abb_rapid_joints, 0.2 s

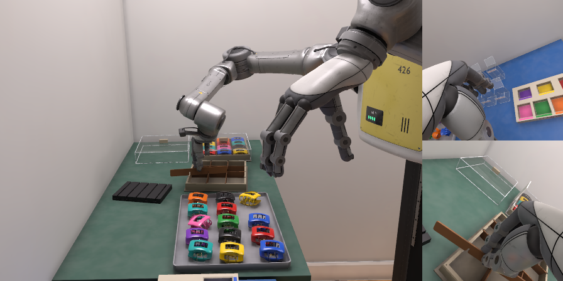R joints 56 76 -70 109 -122 107 -36, 480 -456 73, 1 -8 -100, -15 -99 7, 0, tips 17 42 134, 26 56 135, 8 55 135, -11 47 60. L joints 52 74 -21 132 72 -97 60, 567 317 365, 0 0 -100, -100 0 0, 104, tips 9 10 133, 25 -112 135, 7 -113 135, -11 -113 131. Torso joints 676. Base. Camera 887 803 566, -32 -90 -29, -94 34 -2
T_ROB_R: MoveAbsJ [55.6,76.1,-69.9,108.9,-122.2,106.8,-35.8], vmax, fine, tool0;
T_ROB_R: g_MoveTo 0.0;
T_ROB_R: Set_thumb [17.2,42.4,134.1];
T_ROB_R: Set_index [25.7,55.7,135.3];
T_ROB_R: Set_middle [7.8,55.2,135.2];
T_ROB_R: Set_ring [-10.7,46.6,60.4];
T_ROB_L: MoveAbsJ [51.6,74.3,-20.8,131.8,71.5,-97.0,60.0], vmax, fine, tool0;
T_ROB_L: g_MoveTo 103.7;
T_ROB_L: Set_thumb [8.8,9.9,133.1];
T_ROB_L: Set_index [24.9,-112.5,134.8];
T_ROB_L: Set_middle [6.5,-112.6,135.3];
T_ROB_L: Set_ring [-11.3,-113.2,131.3];
Set_torso [675.8];
Set_base [0.0,0.0,0.0];

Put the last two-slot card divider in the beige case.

T_ROB_R: MoveAbsJ [58.2,76.8,-76.5,110.2,-113.4,107.6,-22.0], vmax, fine, tool0;
T_ROB_R: g_MoveTo 0.3;
T_ROB_R: Set_thumb [17.2,59.3,128.1];
T_ROB_R: Set_index [23.6,47.9,132.2];
T_ROB_R: Set_middle [5.8,46.6,130.5];
T_ROB_R: Set_ring [-10.7,45.9,60.7];
T_ROB_L: MoveAbsJ [51.3,74.2,-20.8,131.9,71.3,-96.9,60.0], vmax, fine, tool0;
Set_torso [677.6];
